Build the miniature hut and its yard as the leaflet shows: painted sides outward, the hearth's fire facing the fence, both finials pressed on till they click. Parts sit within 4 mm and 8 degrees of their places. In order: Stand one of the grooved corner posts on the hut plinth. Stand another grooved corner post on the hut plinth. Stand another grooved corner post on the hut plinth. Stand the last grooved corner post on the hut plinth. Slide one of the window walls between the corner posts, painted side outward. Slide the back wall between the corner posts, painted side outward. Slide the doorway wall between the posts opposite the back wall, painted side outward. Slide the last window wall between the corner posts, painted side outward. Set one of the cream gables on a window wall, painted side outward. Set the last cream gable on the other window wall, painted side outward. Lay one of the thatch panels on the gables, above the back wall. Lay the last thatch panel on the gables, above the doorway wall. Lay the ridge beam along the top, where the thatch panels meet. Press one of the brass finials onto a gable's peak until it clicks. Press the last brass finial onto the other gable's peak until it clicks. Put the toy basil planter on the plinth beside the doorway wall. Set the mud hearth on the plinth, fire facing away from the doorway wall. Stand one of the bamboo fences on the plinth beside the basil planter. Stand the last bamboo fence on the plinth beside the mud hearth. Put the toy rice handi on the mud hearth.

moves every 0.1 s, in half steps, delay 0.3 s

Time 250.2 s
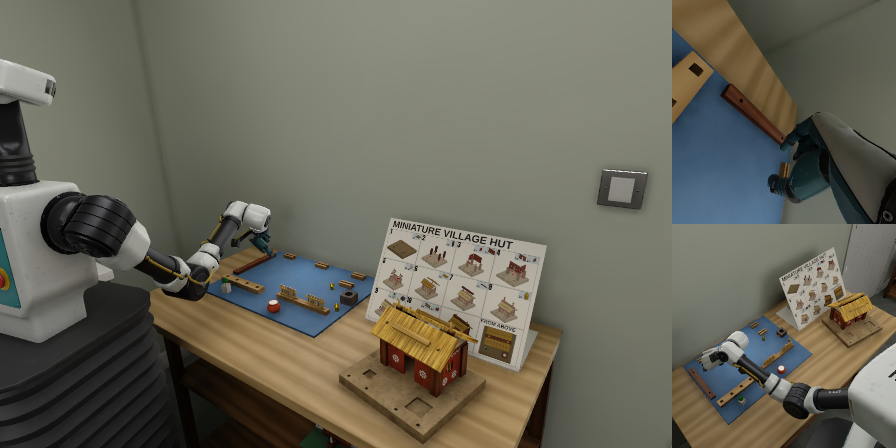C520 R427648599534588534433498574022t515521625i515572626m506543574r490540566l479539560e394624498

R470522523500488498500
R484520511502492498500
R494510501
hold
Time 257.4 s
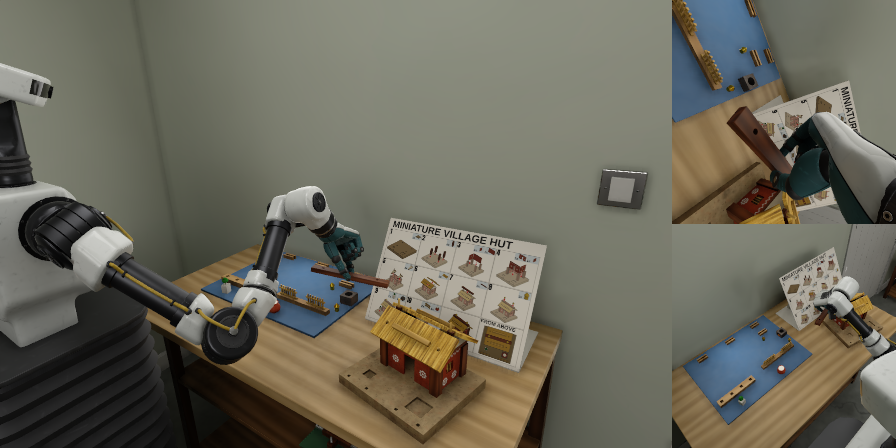C520 R502616484534591477532512594011t514527624i515562626m507544567r490542560l479541554e443614420

hold
R513492486500506498500
R531490471501514496500
R557488451501522492500
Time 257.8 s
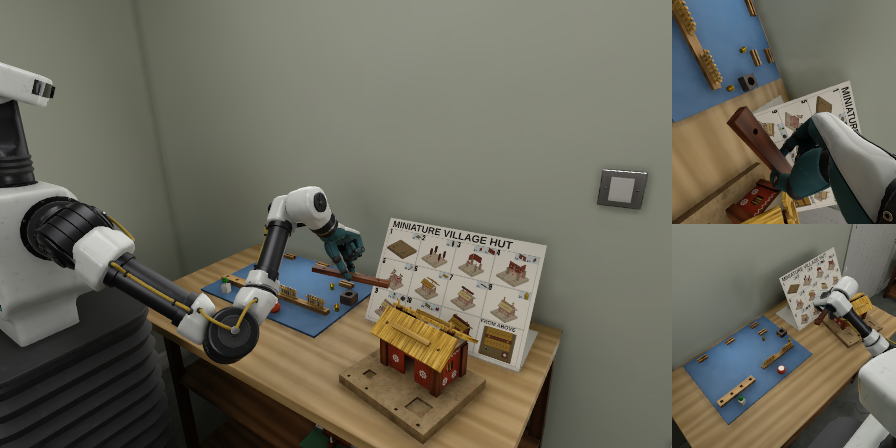C520 R502616484534591477532512594011t514527624i515562626m507544567r490542560l479541554e443614420

R574488436502530490500
R584488425504534489500
R589488422504536489500
R589492422502536488500
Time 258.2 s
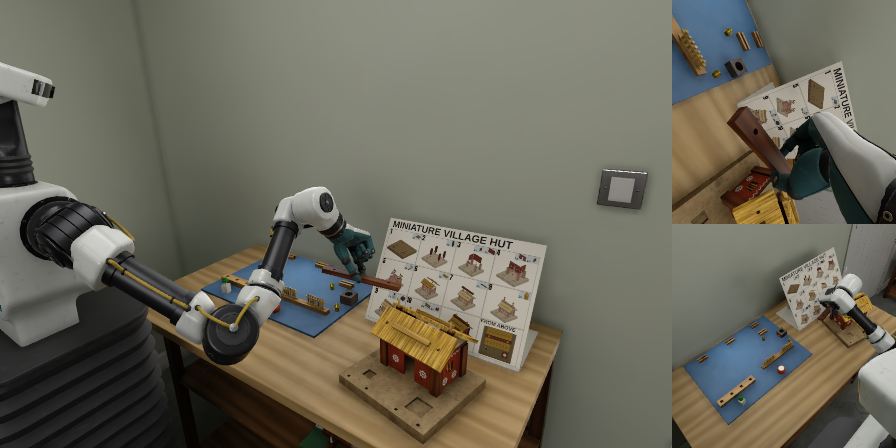C520 R510615477534590474543510590011t514527624i515562626m507544567r490542560l479541554e445611416

R586494426502536488500t500506498i501494498r500499500
R576498434502532488500t500507498i501493498
R564504446502526490500t500508498r500500499l500500499
R541512462501516492500i502492498m500500499r500501498
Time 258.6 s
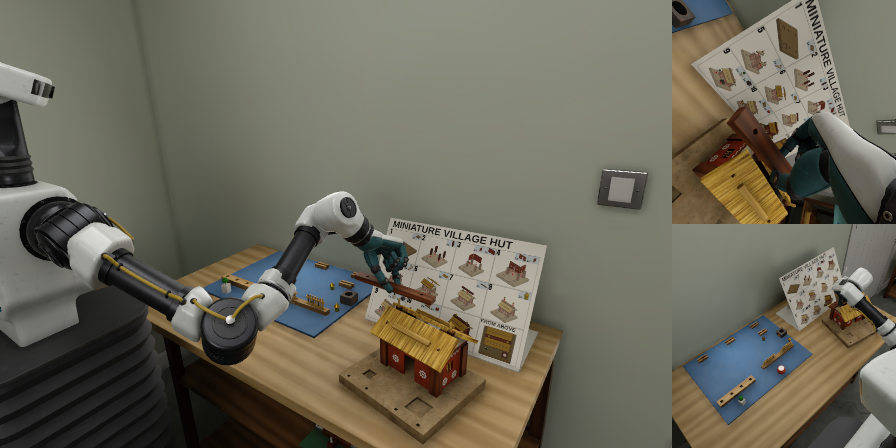C520 R528614462533589467564505577011t514527624i515562626m507544567r490542560l479541554e447603407

R520514481501508494500i501492498m500501498l500500498
R505510493498504498500t501507499i501493498
Rt501505499i500495499
Rm500499501r500500501l500500501
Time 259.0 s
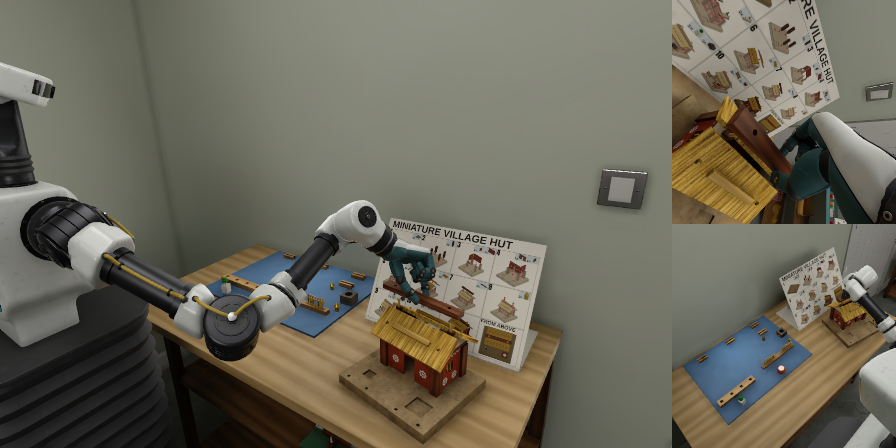C520 R540616452532587463575500566011t513528624i516562626m507544567r490542559l479541554e448602408

R496494499500500498500m500499502r500499502
Rl500500502
hold
hold
